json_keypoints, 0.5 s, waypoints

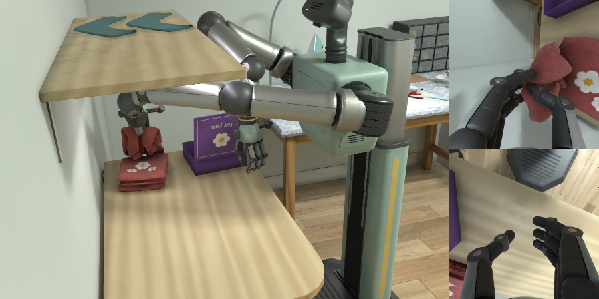R 333 -27 98, 0 0 -100, -41 91 -1, 30, tips 0 -25 145, 23 23 147, 0 23 146, -23 22 147. L 649 -280 198, -12 -80 -59, 9 58 -81, 1, tips 0 12 142, 23 10 142, 0 -6 148, -23 3 144. Base. Camera 708 1235 750, -21 -89 -41, -97 25 -5
{"right": {"points": [332.0, -26.5, 218.1, 342.9, -50.0, 98.2, 322.1, -4.0, 98.0], "thumb": [0.0, -24.9, 145.0], "index": [23.0, 23.2, 146.6], "middle": [0.0, 23.2, 146.4], "ring": [-23.0, 22.2, 147.0]}, "left": {"points": [664.4, -184.0, 268.7, 650.4, -273.5, 189.2, 648.5, -285.7, 206.1], "thumb": [0.0, 12.3, 142.5], "index": [23.0, 10.2, 141.6], "middle": [0.0, -6.4, 148.4], "ring": [-23.0, 3.5, 143.9]}, "base": [0.0, 0.0, 0.000]}

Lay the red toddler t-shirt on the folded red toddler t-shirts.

{"right": {"points": [331.9, -26.7, 218.2, 342.9, -50.2, 98.3, 322.0, -4.0, 98.1], "thumb": [0.0, -24.8, 145.1], "index": [23.0, 23.3, 146.5], "middle": [0.0, 23.7, 146.5], "ring": [-23.0, 21.7, 146.5]}, "left": {"points": [672.1, -129.5, 216.5, 661.8, -189.9, 112.8, 659.3, -206.1, 124.4], "thumb": [0.0, -3.2, 135.0], "index": [23.0, 10.9, 141.2], "middle": [0.0, 10.9, 140.2], "ring": [-23.0, 8.9, 141.3]}}
